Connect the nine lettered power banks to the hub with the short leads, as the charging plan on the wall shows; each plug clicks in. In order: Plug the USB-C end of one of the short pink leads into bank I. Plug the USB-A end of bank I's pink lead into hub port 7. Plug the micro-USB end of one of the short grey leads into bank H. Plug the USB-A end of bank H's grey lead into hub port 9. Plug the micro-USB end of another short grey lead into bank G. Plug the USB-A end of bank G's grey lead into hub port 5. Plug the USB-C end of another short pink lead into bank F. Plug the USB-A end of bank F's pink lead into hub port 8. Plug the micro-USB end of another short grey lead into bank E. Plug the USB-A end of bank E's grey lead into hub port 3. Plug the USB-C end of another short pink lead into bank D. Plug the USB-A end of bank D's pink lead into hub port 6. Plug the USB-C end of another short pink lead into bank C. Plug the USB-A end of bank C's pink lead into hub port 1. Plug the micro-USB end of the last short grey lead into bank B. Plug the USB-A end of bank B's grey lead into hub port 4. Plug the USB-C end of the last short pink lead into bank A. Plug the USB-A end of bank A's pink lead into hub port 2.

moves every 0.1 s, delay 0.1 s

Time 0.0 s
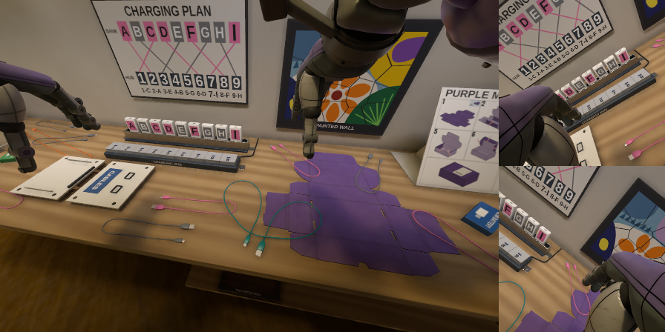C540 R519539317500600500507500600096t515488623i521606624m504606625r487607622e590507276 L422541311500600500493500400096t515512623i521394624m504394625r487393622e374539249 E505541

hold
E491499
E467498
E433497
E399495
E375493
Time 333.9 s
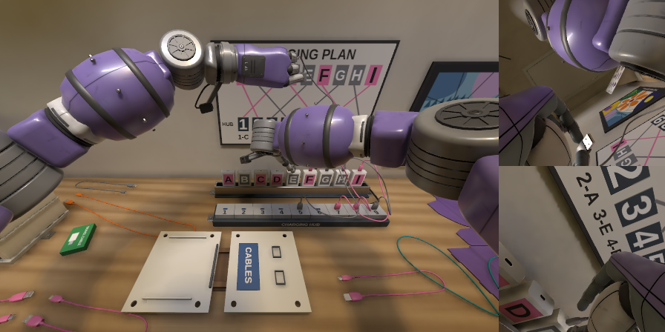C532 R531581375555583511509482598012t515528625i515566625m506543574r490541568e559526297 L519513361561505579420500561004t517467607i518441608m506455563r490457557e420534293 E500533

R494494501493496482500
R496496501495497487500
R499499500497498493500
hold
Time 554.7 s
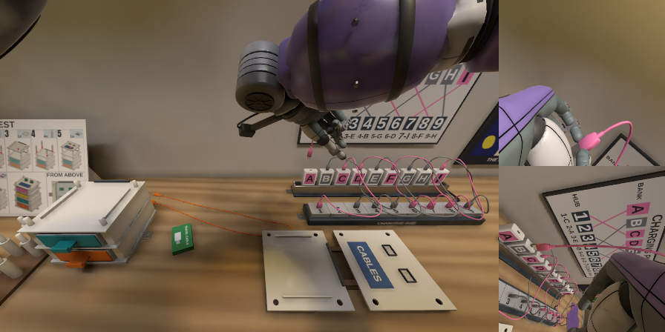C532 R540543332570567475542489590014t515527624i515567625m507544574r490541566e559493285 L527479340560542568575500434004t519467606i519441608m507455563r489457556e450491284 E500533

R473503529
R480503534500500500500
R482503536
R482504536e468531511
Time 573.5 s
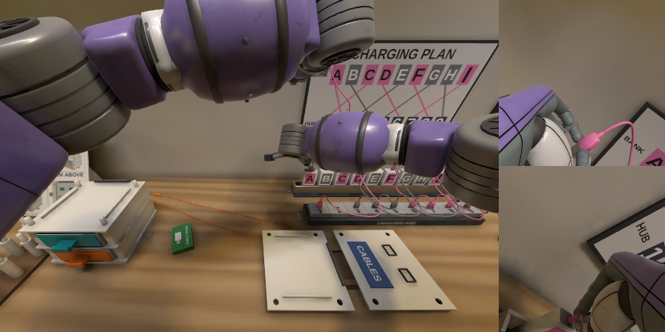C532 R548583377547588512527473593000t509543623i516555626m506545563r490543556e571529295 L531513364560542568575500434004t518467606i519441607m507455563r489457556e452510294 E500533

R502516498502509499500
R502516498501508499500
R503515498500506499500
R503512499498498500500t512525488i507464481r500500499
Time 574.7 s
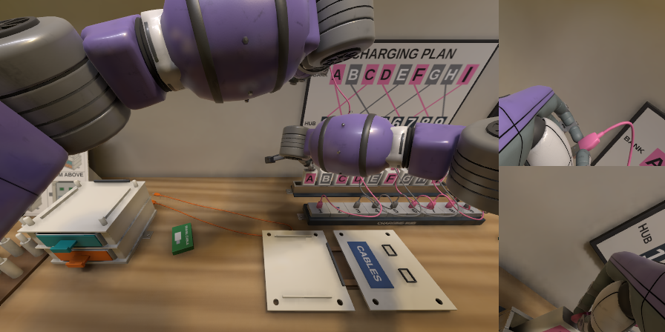C532 R548584376546588514521474594000t507544622i516555627m506545563r490543556e573530294 L531513364560542568575500433004t518467606i519441607m507455563r489457556e452510294 E500533

Rt509515494i504476489m500499502r500499502 Lt500491496
R500500499498497500500t508501499i501494497m500500506r500499505
R500500500499499500500t507490502i499504499m500497509r500499507
Rt507489502i499505499m500499508r500500508
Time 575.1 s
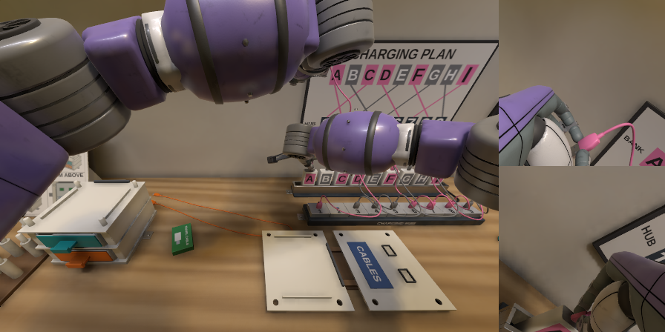C532 R548584376545588513516478596000t510543622i517557627m506544567r490542559e574528293 L531513364560542568575500433004t518467606i519441607m507455563r489457556e452510294 E500533

Rt505489502i499504498m500499506r500499508
Rt501495501i499503499m500500502r500499507
R500500500t500499500i500501500m500500501r500499505
R500500500t499497500i499504501
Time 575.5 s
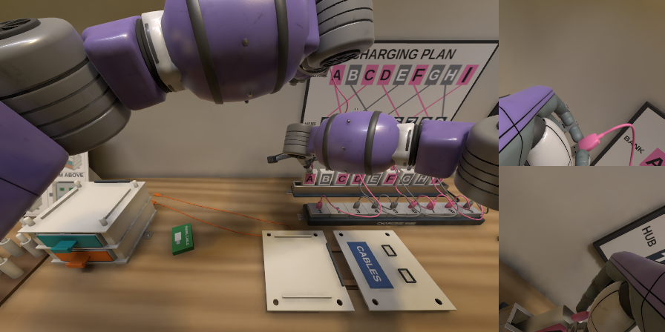C532 R548584376545588513516478596006t516531625i516561625m506543574r490540568e574528293 L531513364560542568575500434004t518467606i519441607m507455563r489457556e452510294 E500533

R499498500t499496500i499505501
R498496500499499498500r501500500
R495493500496498492500i500503500r501499499
R493491501494496487500r500500498
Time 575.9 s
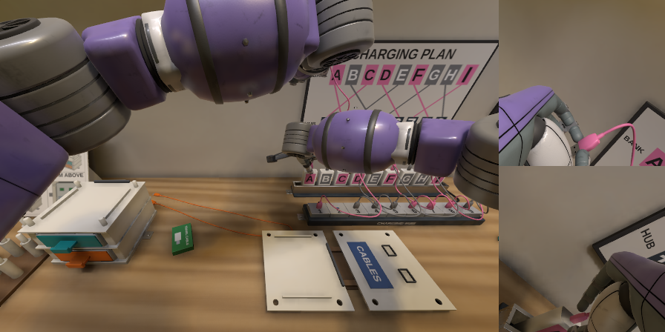C532 R547583376547588513515478597011t515528624i515565626m506543574r490540569e574528293 L531513364560542568575500434004t518467606i519441607m507455563r489457556e452510294 E500533

R492491502493495482500r500500497
R493492501492494480500
R494494501493495483500
R496496501495496488500
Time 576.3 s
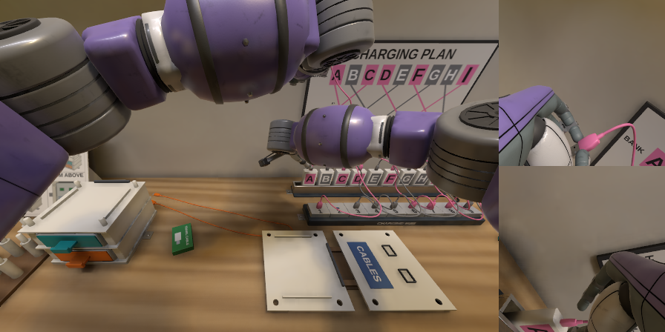C532 R545579376566574508503486599012t515528624i515566626m506543574r490540566e565526296 L531513364560542568575500434004t518467606i519441607m507455563r489457556e452510294 E500533

R499498501
R499499500499499498500
hold
hold
R498495495e501493499 Le501500500
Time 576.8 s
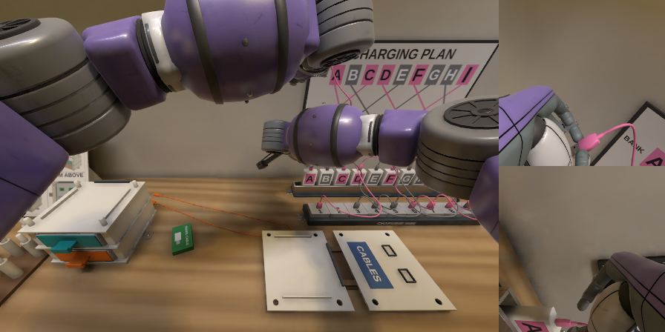C532 R544578377572569508499489599012t515528624i515566626m506543574r490540566e562526297 L531513364560542568575500434004t518467606i519441607m507455563r489457556e452510294 E500533

R497489488e505488497 Lt501492497
R497481474e514481493
R500477463500499500500 Lt501493497i501508496
R508476454500495500500
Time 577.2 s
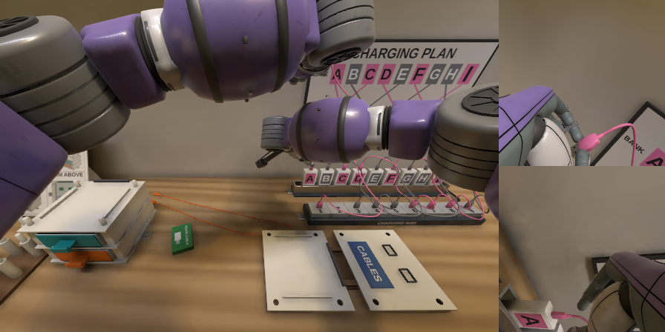C532 R544574371572569508499489599012t515528624i515566626m506543574r490540566e564521295 L531513364560542568575500433004t518467606i519441607m507455563r489457556e452509294 E500533

R519478449499491500500 Li501507496
R529480448499486500500e560482463
R534482447499482500500
R533484449499480502500e569505444
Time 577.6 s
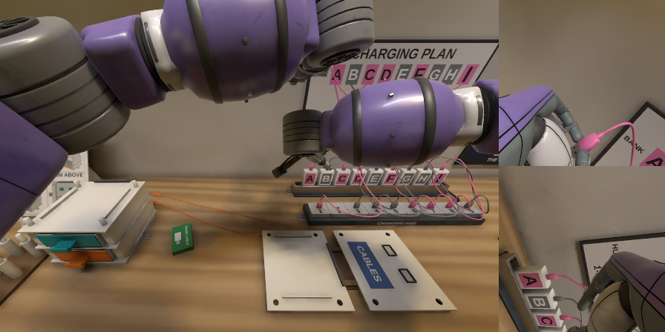C532 R548565355571569515490489599012t515528624i515566626m506543574r490540566e584513285 L531513364560542568575500433004t518467606i518441607m507455563r489457556e452510294 E500533

R528486456498481506500e564518440
R518486468496480511500e553526442
R508486480494479515500
R503486486493478519500
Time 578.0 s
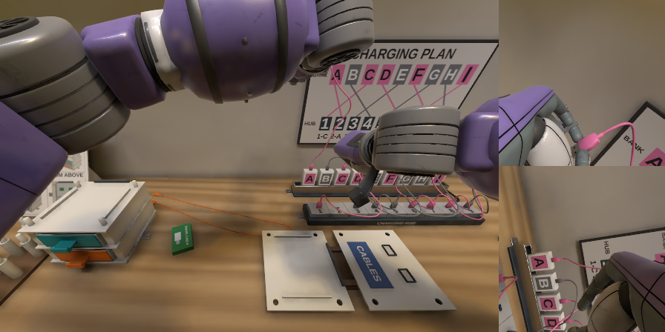C532 R560559335557575534460489591012t515528624i515566626m506543574r490540566e610518262 L531513364560542568575500433004t518467606i518441607m507455563r489457556e452510294 E500533

R500486489493478521500e522521458
R500487490493478521500e515520466
R501487490493478521500 L500501499499501500500
R501487491493479521500 L500507495498504499500
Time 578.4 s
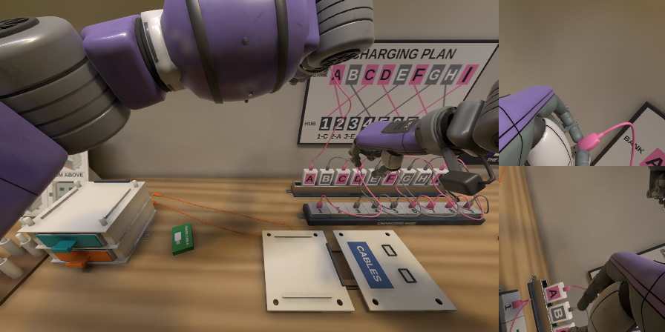C532 R559554330523589538437484576012t515528624i515566626m506543574r490540566e619526245 L531513364560542568575500433004t518467606i518441607m507455563r489457556e452510294 E500533

R500487492493478522500 L500516489496508498500
R500488493493479521500 L500528482493515497500
R500489493494480520500 L501537476490520496500e464521504
R500491495495483517500 L501543471488523495500
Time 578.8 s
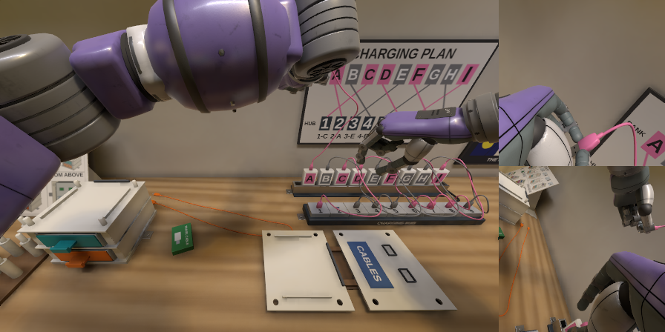C532 R558550326490594532425472560012t515528624i515566626m506543574r490540566e622530238 L532517360566544561569496428004t518467606i518441607m507455563r489457556e445514295 E500533

R499493497496488512500 L502544469487524495500
R497496499498494506500 L503544470488525496500
R493499499 L503546470488525496500e469532497
R488501500 L503544470488525495500e473529495
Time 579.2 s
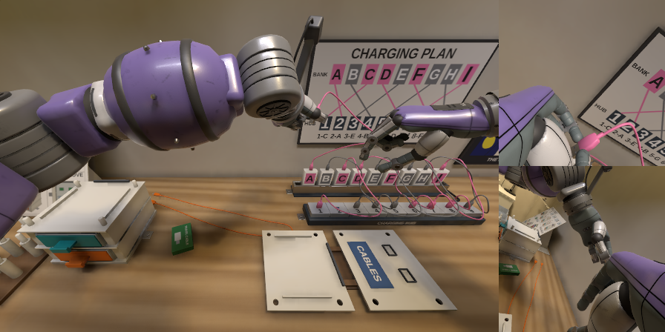C532 R557546323465591521421459545012t515528624i515566626m506543574r490540566e621530239 L533537346585546525538477410004t518467606i518441607m507455563r489457556e431526296 E500533

R484501500 L503546470487525495500e479529495
R481500500 L504546471487525495500e484530495
R481500500 L504544473488523495500e488528495
R481500500 L503534478491518496500
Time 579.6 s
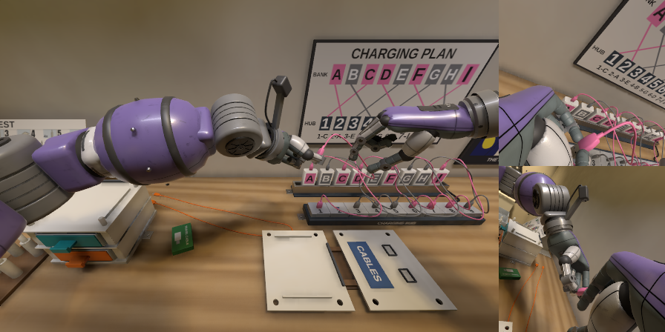C532 R551546323465591521421459545012t515528624i515566626m506543574r490540566e621530241 L535555332590541487505460408004t518467606i518441607m507455563r489457556e422538294 E500533

R482500500 L502524484494513497500
R486500500 L501512492497507499500
R490500500
R495500500
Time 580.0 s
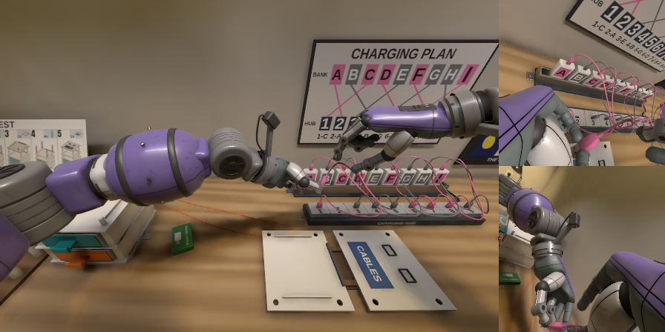C532 R544546323465591521421459545012t515528624i515566626m506543574r490540566e620529244 L536565324588535467486452413004t518467606i518441607m507455563r489457556e420545293 E500533

L500500500
R500500500
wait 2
R498506502499499500500t500501500i500499500
R496512504499498501500
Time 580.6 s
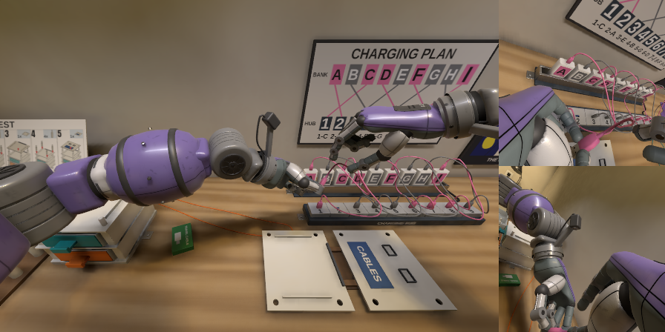C532 R542546323465591521421459545012t515528624i515566626m506543574r490540566e620528245 L536565324587535466486452414004t518467606i518441607m507455563r489457556e420545293 E500533

R493519506499498501500
R492523507499498501500
R492523506499498501500
R493519505e497501506
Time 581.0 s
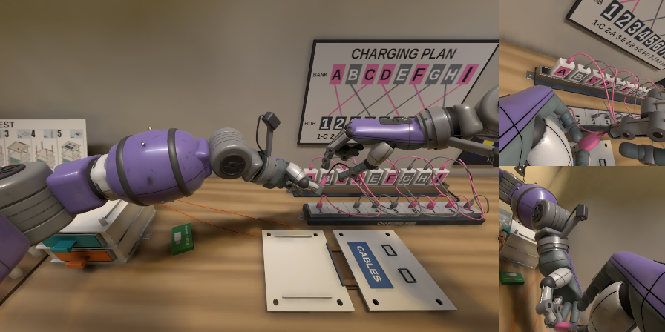C532 R540552325463591518420459544011t515528624i515565626m506543574r490540566e619530248 L536565324587535466486452414004t518467606i518441607m507455563r489457556e420545293 E500533

R494514503
R496509502
R498505500
R499502500r499500500
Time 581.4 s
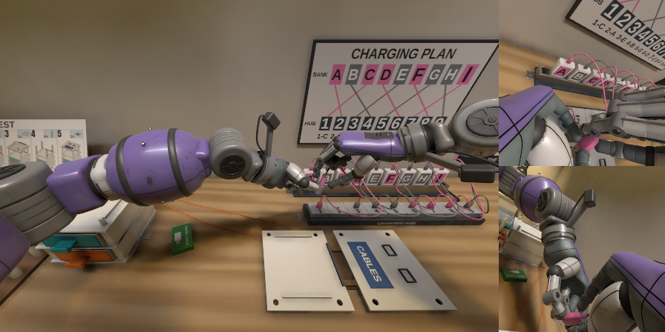C532 R537559327462591517420459543011t515528624i515565626m506543574r490540566e618530250 L536565324587535466486452414004t518467606i518441607m507455563r489457556e420545293 E500533

hold
hold
hold
R499499500498499497500t500501500i500499500
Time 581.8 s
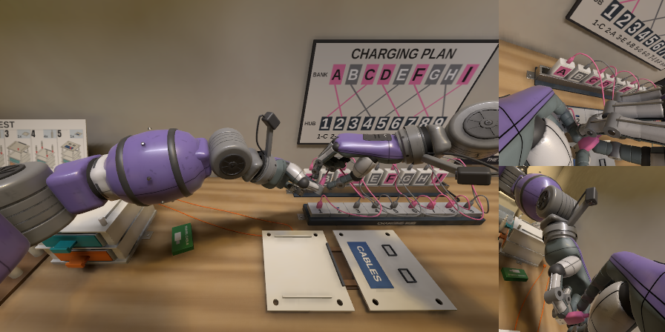C532 R537560327462591517420459543011t515528624i515565626m506543574r490540566e618531250 L536565324587535466486452414004t518467606i518441607m507455563r489457556e420545293 E500533

R498499500497499494500t500503500i500497500
R498499501498499494500t500505500i500495500
Rt500505500i500494500
Rt500505500i500494500
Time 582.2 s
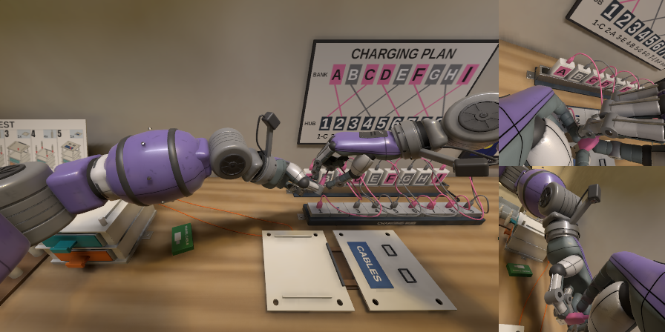C532 R536559327468593515417465543007t515531625i515563626m506543574r490540566e617529252 L536565324587535466486452414004t518467606i518441607m507455563r489457556e420545293 E500533

Rt500505500i501494500
Rt500505500i501494500
Rt500505500i501494500
Rt500503499i500496499 Lt499493497
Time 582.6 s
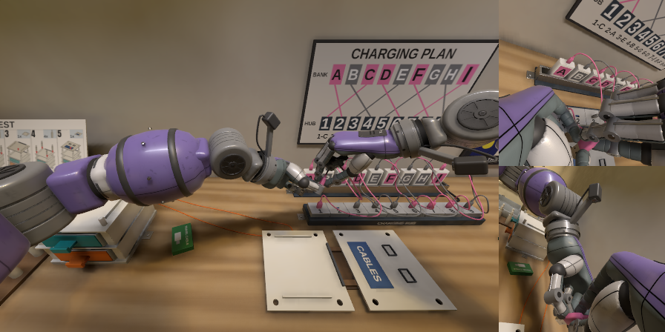C532 R537559327468594514417465543000t515536625i516556626m506543574r490540566e617529253 L536565324587535466486452414004t518467606i518441607m507455563r489457556e420545293 E500533

Rt501509497i502490497m500500499r501500499
Rt501515496i502485495m500500497r501500497
L500500500t500495498i501506497
Rm500500497r500500497 Lt500498499i500502499
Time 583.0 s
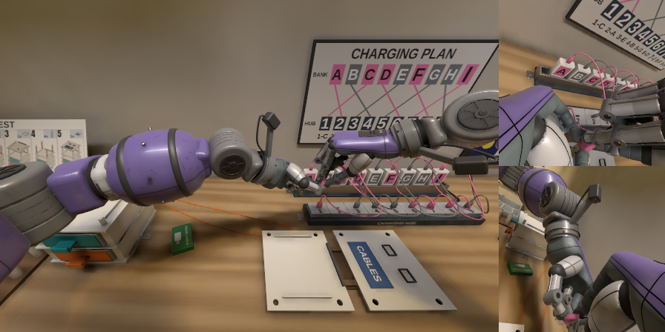C532 R536559327468594515417465543000t515535625i517553626m506543573r490540565e617529253 L536565324587535466486452414004t517467606i518441607m507455563r489457556e420545293 E500533

Ri502487496m500500497r500500497 Lt501501500i500499500
Rt501517495m500500497 Lt501502500i500499500
Rm500500497r500500497 Lt500503500i500498500
Lt500503500i500498500
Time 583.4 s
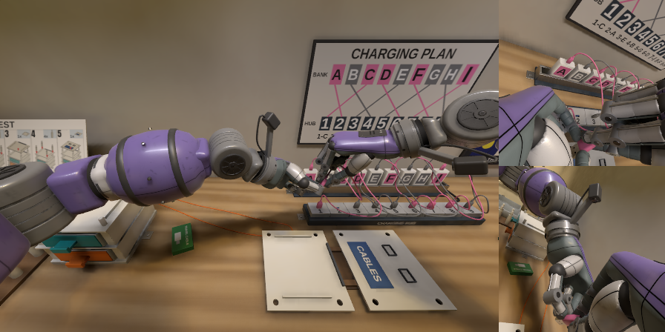C532 R537559327468594514417465543000t515536626i516553626m506543569r490540561e617529253 L536565324587535466486452414006t518468606i518439608m507455563r489457556e420545293 E500533

Rm500500497r500501497 Lt499506501i499494500m500500502r500501502
Li499494500m500501506r500501505
Lt499503500r501503506
Rm500501498r500501498 Lt500501499m499500506r501502507
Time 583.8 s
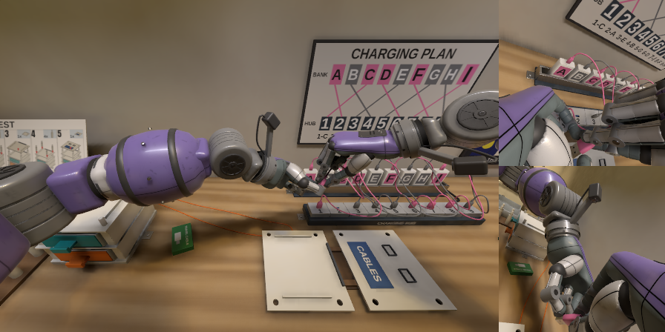C532 R537559327468594514417465543000t514536626i516554626m506543566r490541558e617529253 L536565324587535466486452414014t517474607i517434608m507456565r489458558e420545293 E500533

L499500500m499500506
L495502500r500500504
Rm500501498r499502499 L489503500
L479502503m500500502
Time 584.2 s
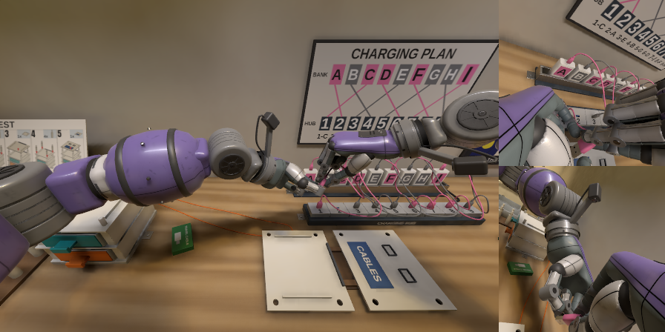C532 R537559327468594514417465543000t514536626i516554626m506544564r490542556e617529253 L536565324587535466486452414016t517474606i517432608m506456572r490460564e420545292 E500533

R501500500 L469498506
R506497500 L460492507501501503500
R513494500500501500500 L452487507503502507500e469484484
R520492502501505498500 L447483502507503515500
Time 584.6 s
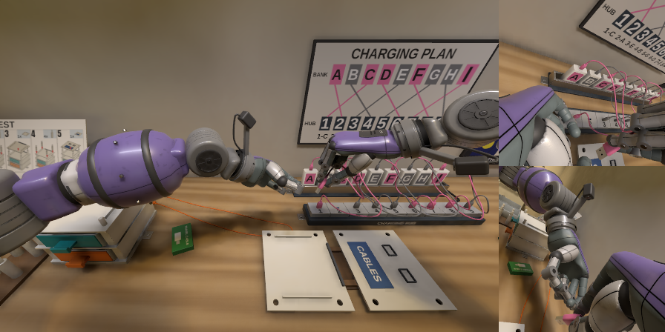C532 R537559327468594514417465543000t514536626i516554626m506545562r489544555e617529252 L524565326587537466486452413016t517475606i517432608m506456574r490460566e411545288 E500533

R522493505501510494500 L443483495511503522500
R519499508501517489500 L442484489513503525500
R514504512502522486500 L441485488513504527500
R511507514502525485500e500495501 L441485488513504528500e478471477
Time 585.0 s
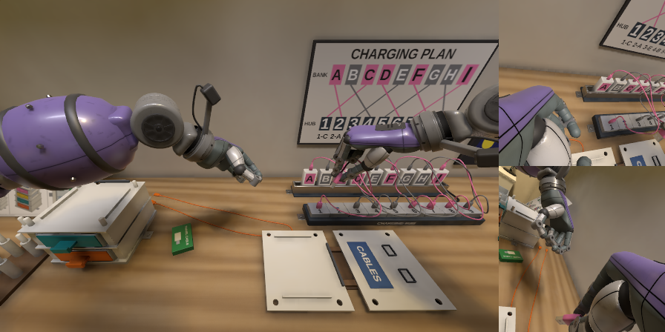C532 R546557329478596519421471554000t514536626i516554626m506545562r489544555e618528248 L500560325572562470495462408016t517475606i517432608m506456574r490460566e399534280 E500533

R510507514503526484500e494486509 L440485488514504528500e478473475
R510507515503527484500e491482515 L440485487514504528500e481478474
R510506515503526484500 L442486487513504528500e483483475
R511509516502527484500 L443488487513504528500e483488474
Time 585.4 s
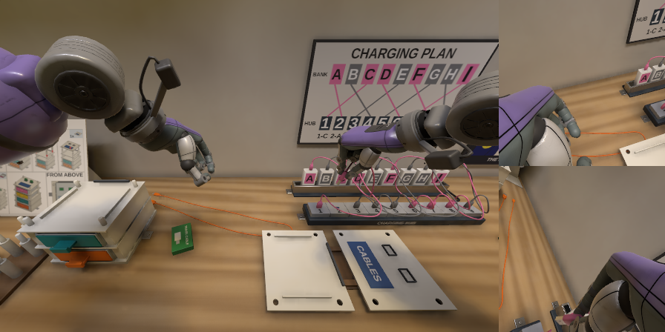C532 R552560335507597525440484578000t514536626i516554626m506545562r489544555e616523252 L475554320542589482501480402016t517475606i517432608m506456574r490460566e389524270 E500533

R511508516503527484500 L445488488513503527500
R510508516503527484500 L456490490510502522500
R510510516503526484500 L468493493507502516500
R510511517503525484500 L483496497503501509500
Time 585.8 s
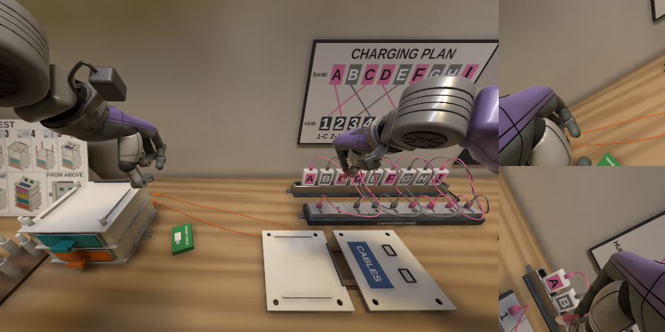C532 R557563341536591520470490595000t514536626i516554626m506545562r489544555e609517263 L452550316508600497502497400016t517475606i517432608m506456574r490460566e383521259 E500533

R509514515502522486500
R507521510501516490500e475501526 L500500501500500501500
R504528505501509494500e484505517
R502533502500504497500
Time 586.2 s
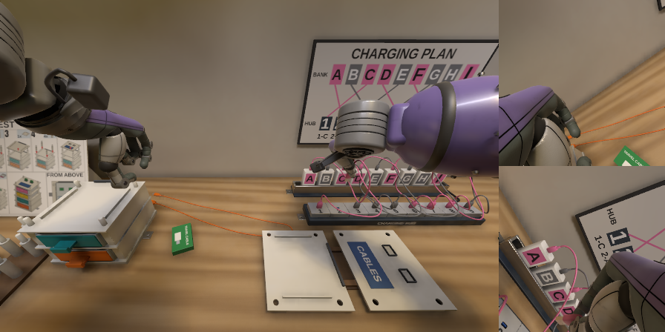C532 R562568347556582509498490600000t514536626i516554626m506545562r489544555e597516276 L447549315500600500501500400016t517475606i517432608m506456574r490460566e382521257 E500533

R500533500
R500527500
R500519500
R500510500
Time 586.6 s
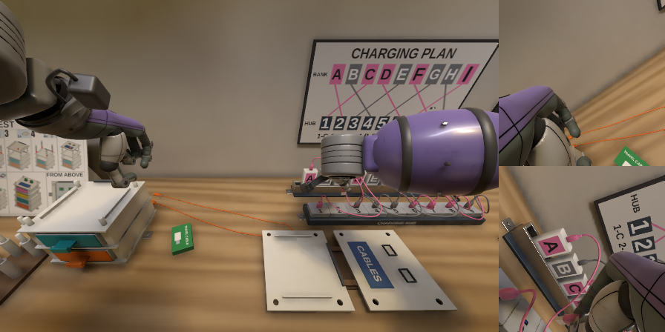C532 R563581347558581507502490600000t514536626i516554626m506545562r489544555e595520280 L447549315500600500501500400016t517475606i517432608m506456574r490460566e382521257 E500533

hold
hold
hold
R500504500500501501500
R500508500499502502500
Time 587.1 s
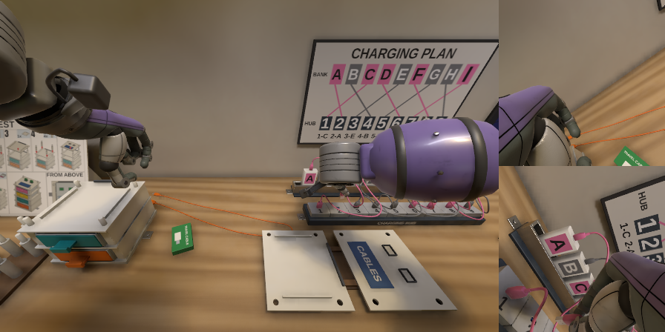C532 R563583347558581507502490600000t514536626i516554626m506545562r489544555e595522280 L447549315500600500501500400016t517475606i517432608m506456574r490460566e382521257 E500533

R501514501498503503500
R501517502497503504500
R501517502498503504500e498506503
R501513501499503503500e497503503
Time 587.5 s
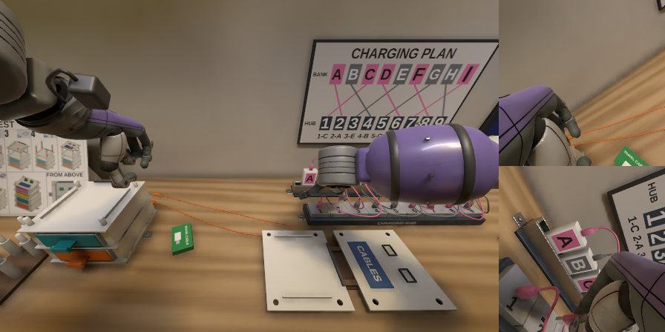C532 R563588347555583503506493600000t514536626i516554626m506545562r489544555e594524281 L447549315500600500501500400016t517475606i517432608m506456574r490460566e382521257 E500533

R500508500
R500505500
hold
hold
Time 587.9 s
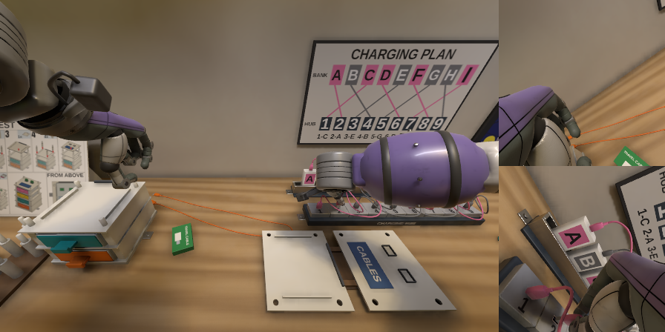C532 R563593348553585501509494599000t514536626i516554626m506545562r489544555e593526282 L447549315500600500501500400016t517475606i517432608m506456574r490460566e382521257 E500533

hold
hold
R499500501499500501500
hold
R500501500
